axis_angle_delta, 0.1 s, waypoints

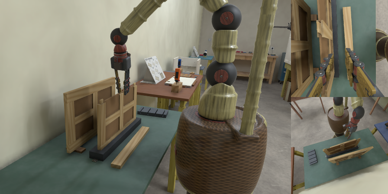R 480 -191 331, -6 -20 -98, -95 31 -1, 29. Base. Camera 349 959 627, 1 -96 -28, -100 -2 4

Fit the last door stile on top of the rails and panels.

position: -2.6 -0.2 -1.8; rotation: 0.21 0.95 -0.23 0.7; gripper: 6.3
base: 0.0 0.0 0.0
